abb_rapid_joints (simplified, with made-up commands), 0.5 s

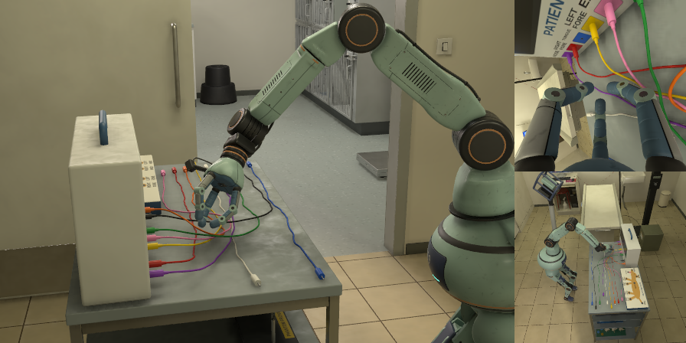R joints 6 34 96 73 48 72, 598 116 82, 35 67 -65, -53 -43 -73, 23, tips 0 -20 147, 17 10 147, -17 10 147. Torso joints 272. Base. Camera 446 1472 621, 3 -95 -30, -100 -2 -1
MoveAbsJ [5.7,34.3,96.0,73.4,47.9,71.9], v10, fine, tool0;
g_MoveTo 23.4;
Set_thumb [0.0,-19.6,146.6];
Set_index [17.2,10.1,146.5];
Set_middle [-16.9,9.8,146.7];
Set_torso [272.3];
Set_base [0.0,0.0,0.0];

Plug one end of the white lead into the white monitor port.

MoveAbsJ [2.5,33.0,97.4,64.5,54.4,61.8], v150, fine, tool0;
g_MoveTo 23.1;
Set_thumb [0.0,-18.9,146.6];
Set_index [17.9,10.6,146.8];
Set_middle [-16.7,9.9,146.7];
